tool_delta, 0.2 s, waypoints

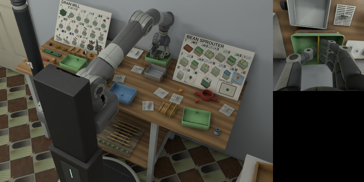R 168 1203 1558, -8 100 4, -91 -9 41, 9, tips 0 -18 176, 30 15 179, 0 15 178, -30 15 178. Base. Camera 1282, 1 70 71, 100 -2 0

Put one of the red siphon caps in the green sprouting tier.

R500502481502500500499t500501500i500500500m500499500r500500500 B500500500
